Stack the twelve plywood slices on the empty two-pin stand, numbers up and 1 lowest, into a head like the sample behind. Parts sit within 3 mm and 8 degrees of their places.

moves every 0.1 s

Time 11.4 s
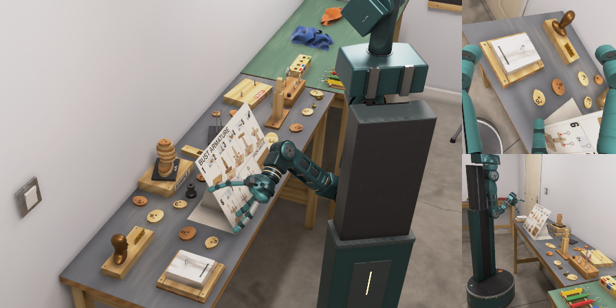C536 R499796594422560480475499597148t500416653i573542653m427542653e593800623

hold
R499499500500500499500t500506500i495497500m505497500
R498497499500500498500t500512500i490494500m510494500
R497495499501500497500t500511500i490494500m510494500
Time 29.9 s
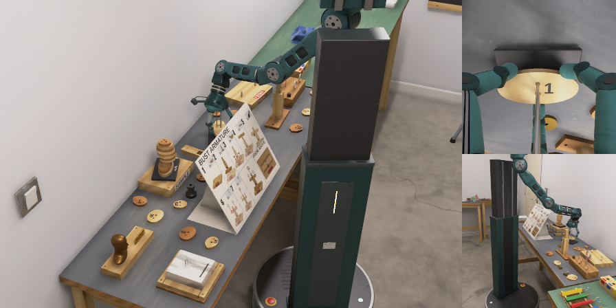C536 R485836771500600500550500587064t500460652i534519652m463521652e545758750

R500504500t500502500i497500500m504497500
Rt500499500i501500500m499500500
Rt500499500
Rt500498500i502501500m499501500
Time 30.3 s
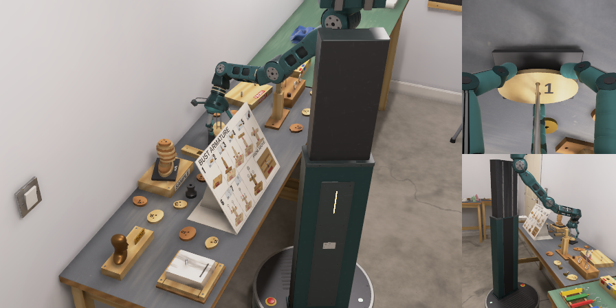C536 R485837772500600500550500587067t500459652i535520652m461522653e544758750

Rt500497500i502501500m499501500
Rt500494500i505503500m496502500
R500500500i505503500m497502500
Rm498501500
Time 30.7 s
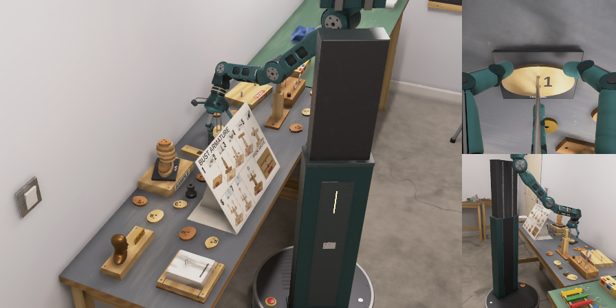C536 R485837771500600500550500587076t500454652i539522652m459524653e544758750

Ri503501501
Rt500499500
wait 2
R500491500
R500480500
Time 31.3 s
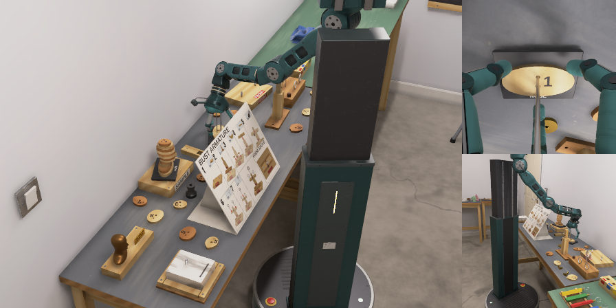C536 R485836772500600500550500587080t500452652i542524653m458524653e545758750

R500467500
R500458500
R500450500
R500447502500499500500t500503500i497499500m502499500
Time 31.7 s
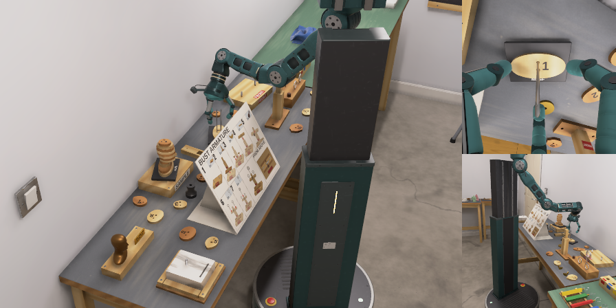C536 R485820772500600500550500587080t500452652i542524653m458524653e547761748

R497450509503496504500m503498500
R494458519506492509500t500506500i492495499m508495499
R493477530511485513500t500501500i499499500m501499500
R494497538515479514500t500505499i493496499m506497499
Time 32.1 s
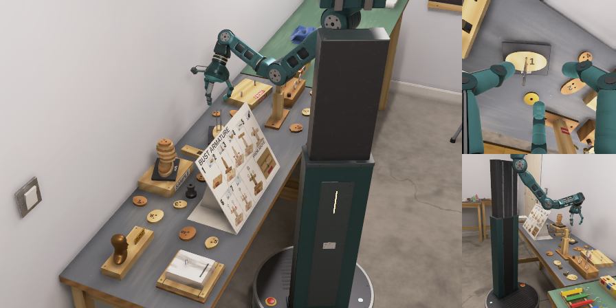C536 R482803779488599508539497592068t500457652i536521652m464521652e547760751

R497510540516475512500t500499500i502501500m498501500
R500515538517473508500
R504517533517471504500
R506517529517471501500
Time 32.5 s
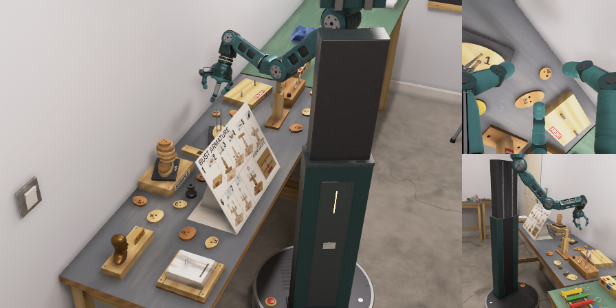C536 R482808795470593522504478597071t500456652i538522652m462522652e549758755

R507515525517471498500
R508513523517471496500
R508510519516471493500
R508507517515471492500
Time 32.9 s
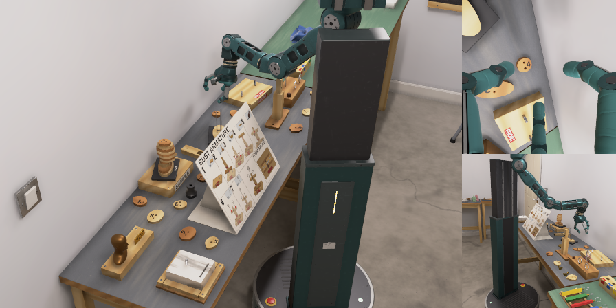C536 R485814805463588529465458583071t500456652i538522652m462522652e548756757

R508504514515471490500
R510502513515471489500
R510499510514471489500
R512497509513472488500
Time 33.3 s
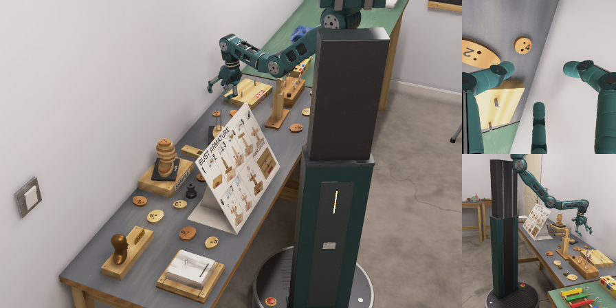C536 R489815810463587532429451551071t500456652i538522652m462522652e547756757

R513495507513472488500
R514492505513472487500
R516489503512472487500
R517486502512472486500
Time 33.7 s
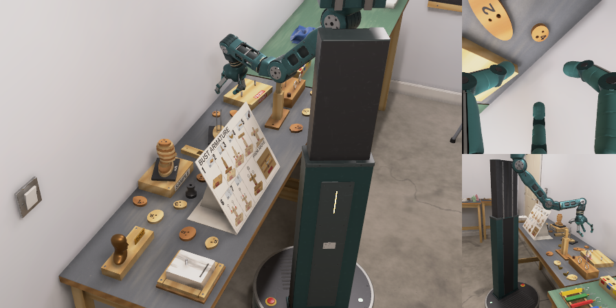C536 R495812813465588533409460509071t500456652i538522652m462522652e549760753

R518484501511471486500
R518483499510471486500
R518484499509474488500
R516486498508478489500
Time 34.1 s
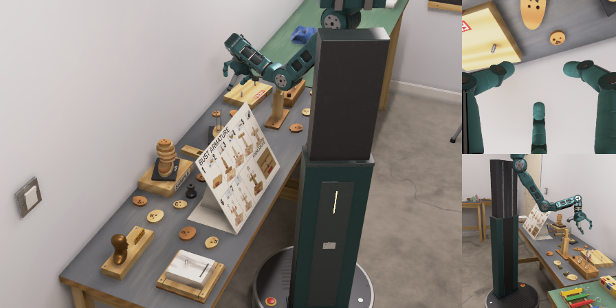C536 R502805813468589533408479467071t500456652i538522652m462522652e554765748

R512489499506483492500
R508493499504489494500
R504497500502495497500
hold
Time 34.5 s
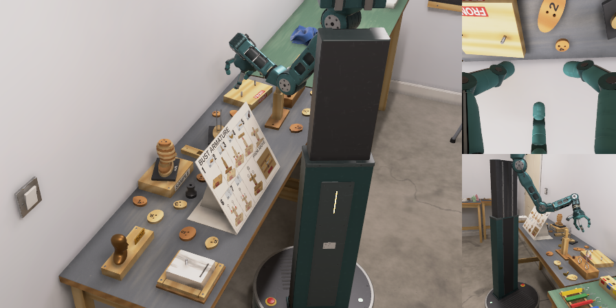C536 R506801813471590533414490451071t500456652i538522652m462522652e556767745

hold
hold
R500505500e500505500
R500512500e500513500
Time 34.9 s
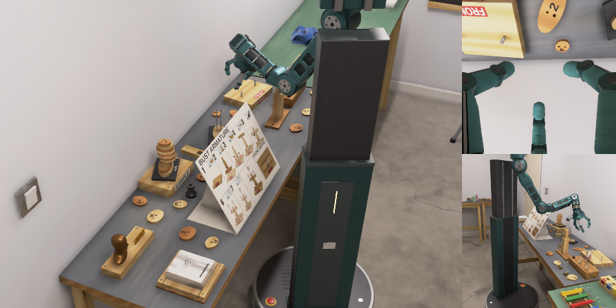C536 R506803813471590533414490451071t500456652i538522652m462522652e556768745

R500521500e500520500
R500526500e501523499
R500527500e501523499
R500524500e501522500
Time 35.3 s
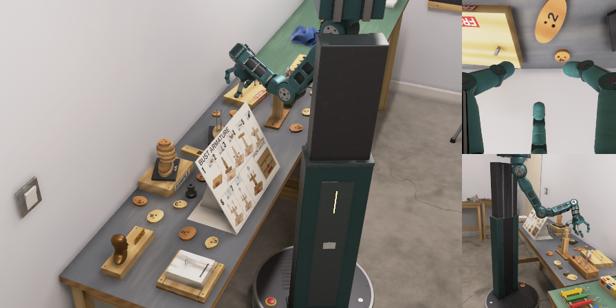C536 R506813813471590533414490451071t500456652i538522652m462522652e557777745

R500522500e500522500
R500521500e500522500
R500518500e499522501
R500510500e499516501
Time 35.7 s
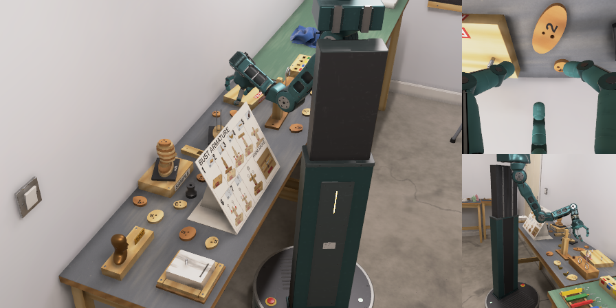C536 R506822813471590533414490451071t500456652i538522652m462522652e557786745

hold
hold
hold
hold
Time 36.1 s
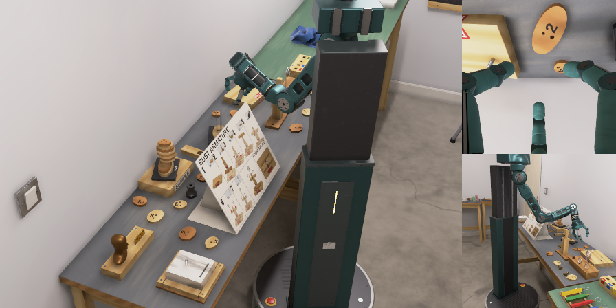C536 R506822813471590533414490451071t500456652i538522652m462522652e556787745

hold
R500498500498499498500
R500496500496499496500
R500496500494499494500
R500500500492498492500
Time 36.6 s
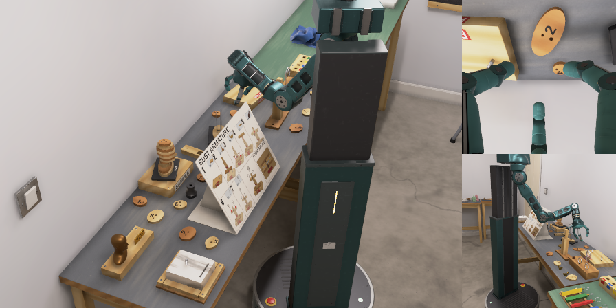C536 R506821812475592529414492450071t500456652i538522652m462522652e554785747

R499505500490497490500
R499509499489496489500
R500513498488495489500
R500517498489495489500
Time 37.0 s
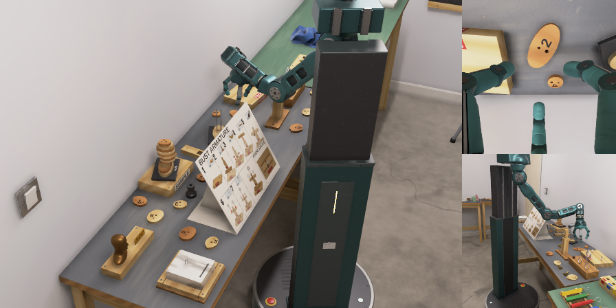C536 R506824812488598513416497446071t500456652i538522652m462522652e548779753

R500520497491495490500
R500521497492495492500
R500518498494496495500
R501513499497497498500
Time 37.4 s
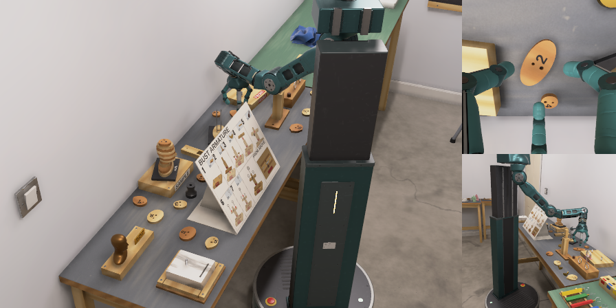C536 R506832810499600501419500441071t500456652i538522652m462522652e543773757

R501508499
hold
R500500500500500500500
hold
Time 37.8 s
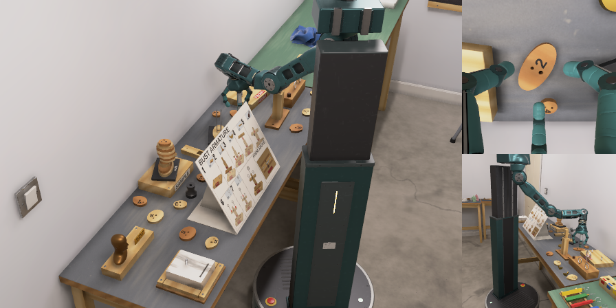C536 R507834810500600500420500440071t500456652i538522652m462522652e543773757

hold
R499508500
R498516500
R498521500
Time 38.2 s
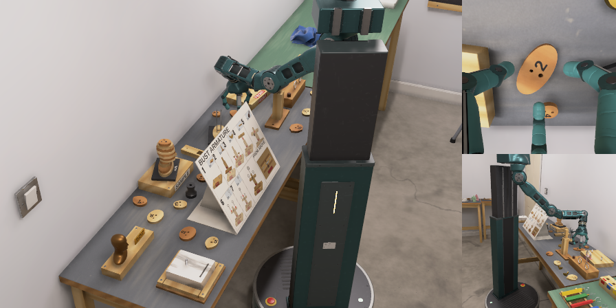C536 R506839810500600500420500440071t500456652i538522652m462522652e542772758

R498521500t500503500i498499500m502499500
R499518500t500502500i497498500m503498500
R499512500t500506499i492495499m508496499
R500506500t500501500i499499500m501500500
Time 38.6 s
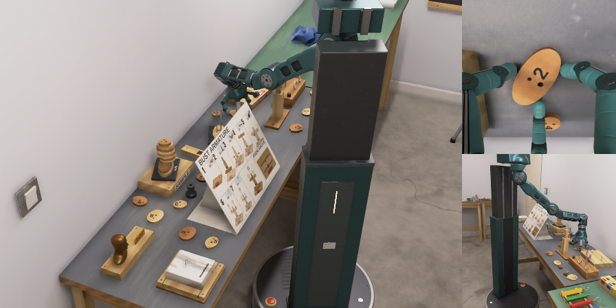C536 R506845810500600500420500440061t500460652i533519652m467519652e541770759

Rt500505499i495497499m505497499
Rt500499501i502501501m498501501
Rt500504501i497498501m503498501
Rt500502500i497499500m502499500
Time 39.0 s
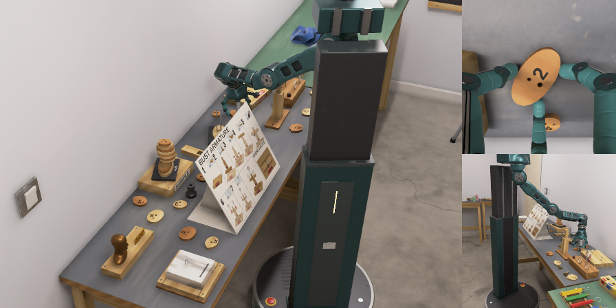C536 R506845810500600500420500440060t500461653i533519653m467519652e540770759

Rt500506498i492495498m508495498
Rt500510497i487492495m513493496
R500498500t500511497i487492496
R500493500i489494496
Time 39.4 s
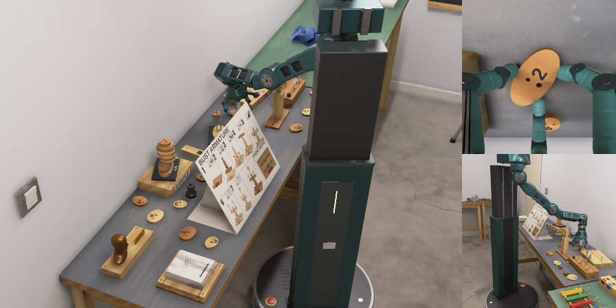C536 R506845810500600500420500440055t500461652i529517651m470517651e541770759

R500487500i490494497
R500482500t500511497m509494497
R500482500i491494497m509494497
R500486500
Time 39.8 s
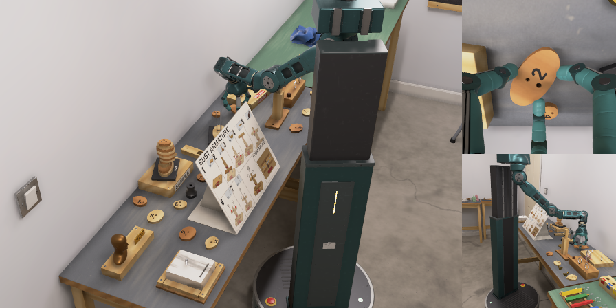C536 R506838810500600500420500440055t500461652i529517651m471517651e542772758

R500492500
Ri491493497m508494497
Ri491493497m508494497
Ri491493497m508493497
Ri491493497m508493497
R500495501501502500500i492493497m508493497
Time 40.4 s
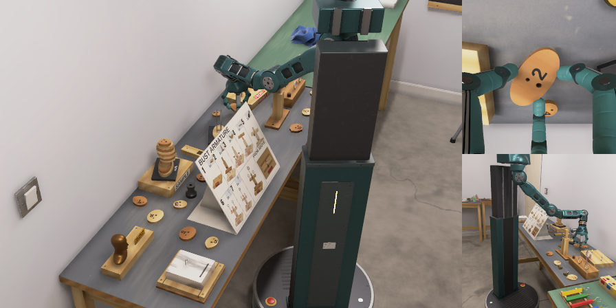C536 R506837810500600500420500440055t500461652i529517651m471517651e542772758

R498486502502504501500i492492497m508493497
R494479504503509504500i492492497m507493497
R489478508505517507500i492492497m507493497
R486483511507525510500i492492497m507492497
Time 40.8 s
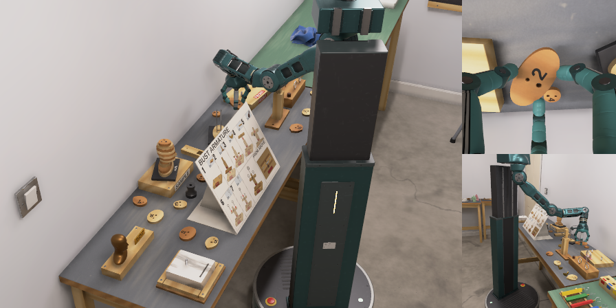C536 R503830812495600505413498451055t500461652i529517651m471517651e541771758

R484492511507529512500i492492497m507492497
R485500510505531513500i492491497m507492497
R485503509503531514500i492491497m507492497
R487504507501531514500i493491497m507492497
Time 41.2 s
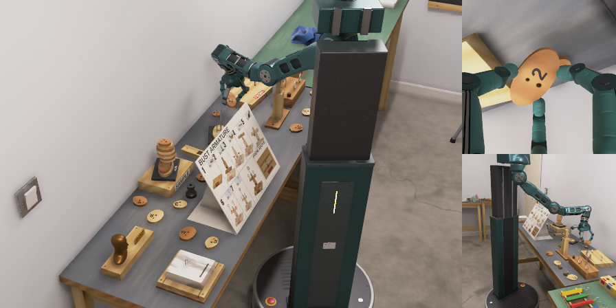C536 R496828816482597517402483491055t500461652i529517651m471517651e539766762

R488504505500531514500i493491497m507492497
R489504503499531514500i493491497m506492498
R490504502497531514500t500512497i493491497m506492498
R492502500495531515500i493491497m506492498
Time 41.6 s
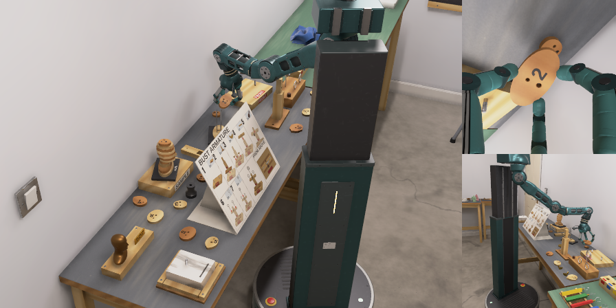C536 R491830818473593526413465533055t500461652i529517651m471517651e540765764

R493501499494531515500i493491497m506491497
R494500497493530514500i493491497m506491497
R494498495492530514500i494491498m506491498
R496496493491530514500i494491498m506491498
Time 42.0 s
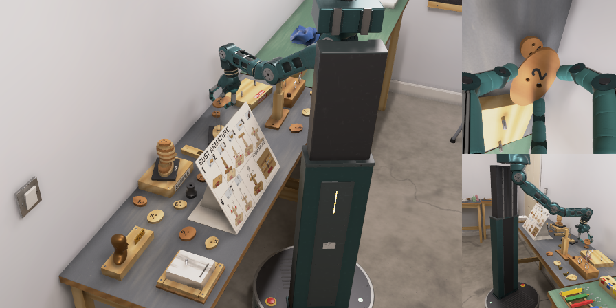C536 R488830817467589531444455570055t500461652i529517651m471517651e544768765

R496493491490530513500i494490498m506491498
R497490489489530512500i494490497m506491497
R498487488488530512500i494490497m505491497
R499484485487529511500i494490497m505491497
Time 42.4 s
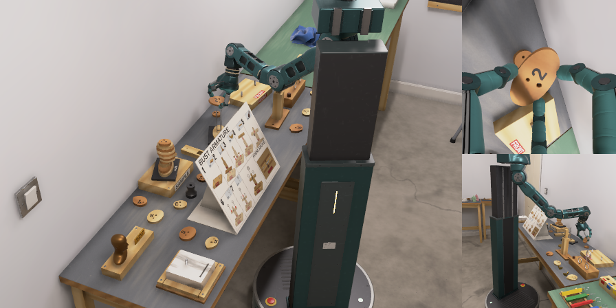C536 R487826813465588532487461591055t500461652i529517652m471517651e549774762

R500480484486529510500i494490497m505491498
R501477482485530508500i494490497m505491498
R501475480485530507500i494490497m505491498
R502474478485530505500i495490497m505491498
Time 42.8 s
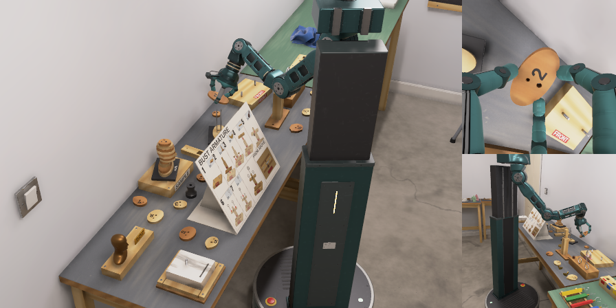C536 R487817805467590529530482593055t500461652i529517652m470517651e554780758

R502474477484530504500i495490498m505491498
R503474475484531503500i495490498m505491498
R503476474484531501500i495490498m504491498
R502478472484531499500i495490497m504491498
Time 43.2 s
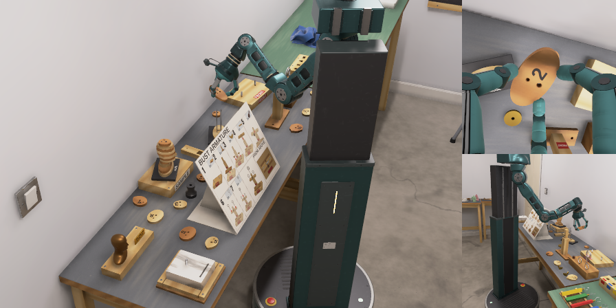C536 R488806795474594521568503573055t500461652i530517652m470517651e556783754

R502482471485531497500i495490497m504491498
R501488469486531496500i495490497m504490498
R501495468486531494500i495490498m504490498
R501503469487529493500i495490498m504490498
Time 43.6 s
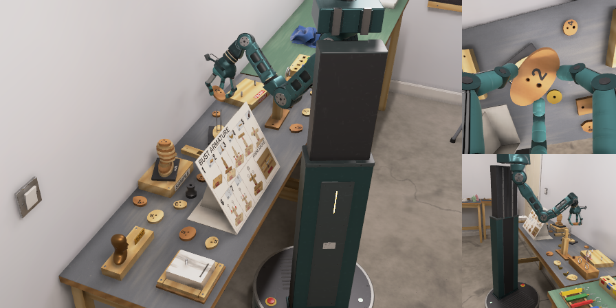C536 R489801782486599510593509536055t500461652i529517652m470517651e554785748

R500511471490527492500i495490498m504490498
R499516477493521493500i495490498m504490498
R499516484495514494500i495490498m504490498
R500512491497508497500i495490497m504490498
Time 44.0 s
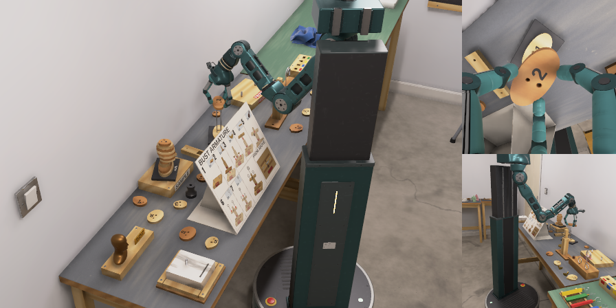C536 R489806772498600501600502506055t500461652i530517652m470517651e553787742

Ri495490497m504490498
R501501500500501500500i495490497m504490498
Ri495490498m504490498
R500500500i495490498m504490498
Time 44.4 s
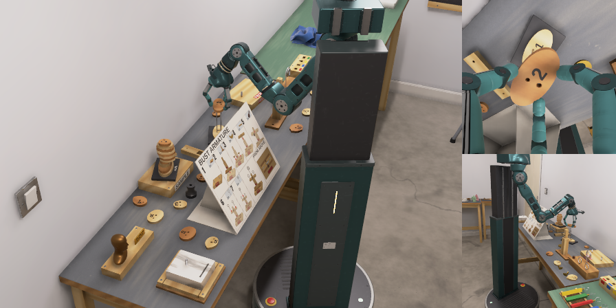C536 R489808771499600500600501502055t500461652i530517652m470517651e553787742

R499502500i495490498m504490498
R499507500i495490498m504490498
R500510500499500500500i495490497m504490498
R500510500i495490497m504490498
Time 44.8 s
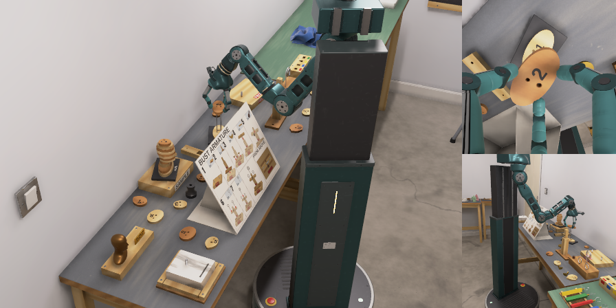C536 R489811771499600499600501502055t500461652i529517652m470517651e554788741

R500509501i495490497m504490498
R500511501i495490498m504490498
R501518500i495490498m504490498
R500527500i495490498m504490498
